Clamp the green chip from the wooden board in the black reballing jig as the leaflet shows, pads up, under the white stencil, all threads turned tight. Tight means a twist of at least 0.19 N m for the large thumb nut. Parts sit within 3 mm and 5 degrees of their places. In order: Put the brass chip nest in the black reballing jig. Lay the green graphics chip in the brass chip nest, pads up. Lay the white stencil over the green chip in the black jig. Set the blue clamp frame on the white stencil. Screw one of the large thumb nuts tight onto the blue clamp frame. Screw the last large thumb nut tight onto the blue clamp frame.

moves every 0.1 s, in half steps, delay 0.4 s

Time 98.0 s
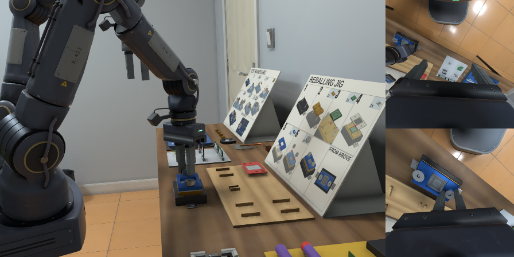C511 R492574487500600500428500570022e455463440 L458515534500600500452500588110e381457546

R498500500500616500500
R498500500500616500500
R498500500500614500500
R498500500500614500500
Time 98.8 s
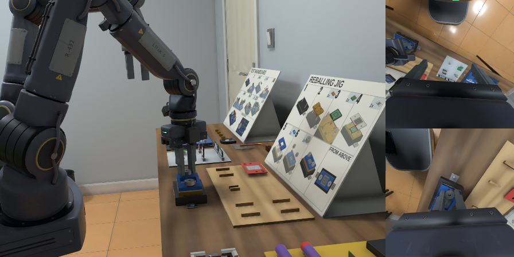C511 R492574487500600500587500550022e448461451 L458515534500600500452500588110e381457546

R498500500500616500500
R496500501498616500500e458512578
R498500500498606500500e442526605
R498500500500566500500e458524578
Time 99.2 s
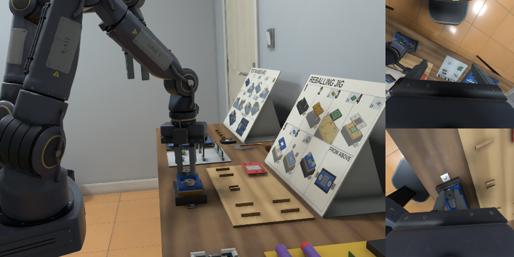C511 R492574487500600500595500468022e444460458 L458515534500600500452500588110e381457546

R498500500500524500500
hold
hold
R498500500500526500500e484518535
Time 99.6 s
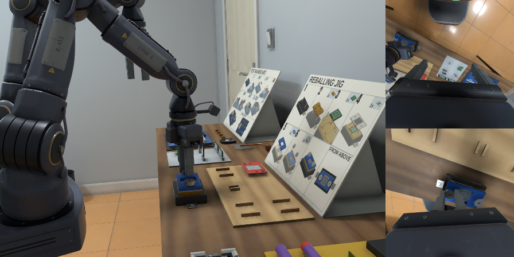C511 R492574487500600500543500410022e435463473 L458515534500600500452500588110e381456546

R498500500500546500500e468532564
R498500500500534500500
hold
R498500500500504500500
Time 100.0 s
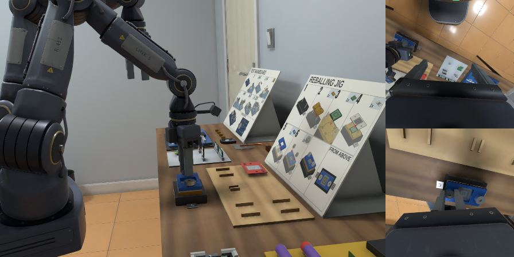C511 R492574487500600500537500407022e433464477 L458515534500600500452500588110e381456546

hold
R498500500500502500511
hold
hold
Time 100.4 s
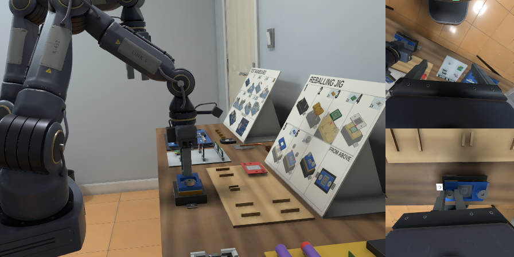C511 R492574487500600500518500402022e429468485 L458514534500600500452500588110e381456546

hold
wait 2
R498496498
R498482498e486506511
R498466498500500500537e473508519
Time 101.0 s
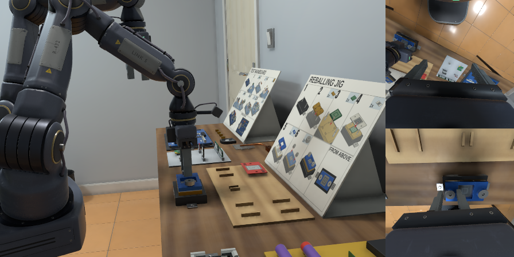C511 R492574487500600500517500402033e429468485 L458515534500600500452500588110e381456546

R491440497e455510522
R485420496e441512524
R481424497e443518526
R479438497e455520524
R483456497e469518519
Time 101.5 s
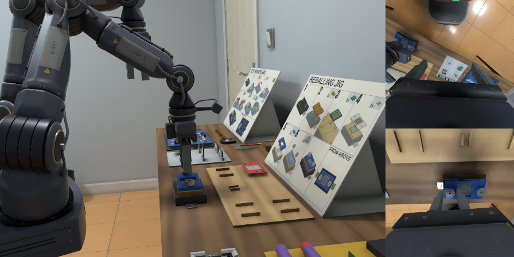C511 R492570487500600500517500401033e425469487 L458515534500600500452500588110e381456546

R489476498e484510513
R493488497e493506507
hold
hold
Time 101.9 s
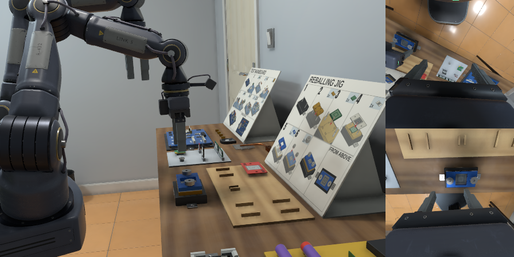C511 R488554487500600500517500401070e413472492 L458515534500600500452500588110e381456546

hold
hold
hold
R500500498
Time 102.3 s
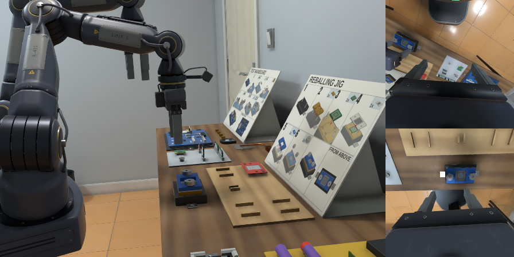C511 R487551487500600500517500401070e411474494 L458515534500600500452500588110e381456546

hold
hold
R500498498
hold
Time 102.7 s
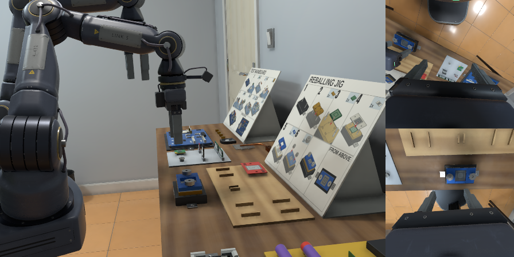C511 R487551487500600500517500402070e411474494 L458515534500600500452500588110e381456546

hold
hold
hold
hold
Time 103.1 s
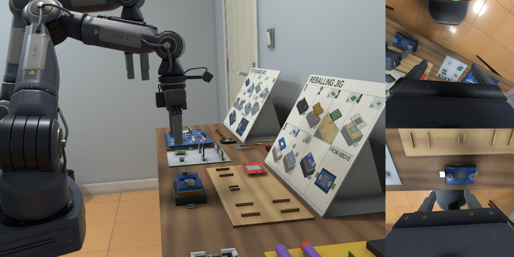C511 R487551487500600500517500402070e411474494 L458515534500600500452500588110e381456546

done
